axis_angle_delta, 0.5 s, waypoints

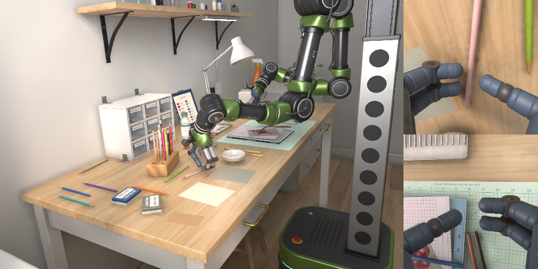R 461 -42 817, 38 18 -91, 12 -98 -15, 17, tips 0 -18 129, 12 17 130, -12 16 130. L 380 559 752, 0 0 -100, 95 -31 0, 17, tips 0 18 129, 12 -16 130, -12 -16 130. Base. Camera -187 1455 1188, 51 -81 -28, -86 -51 -6

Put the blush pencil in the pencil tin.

right gripper: 1.7; thumb: 0.0 0.0 0.0; index: 0.0 -0.1 -0.1; middle: 0.0 -0.1 -0.1
left position: 0.0 -0.1 -1.3; rotation: -0.41 -0.91 0.06 0.4; gripper: 1.7; thumb: 0.0 0.0 -0.1; index: 0.0 0.1 -0.1; middle: 0.0 0.1 -0.1
base: 0.0 0.0 0.0
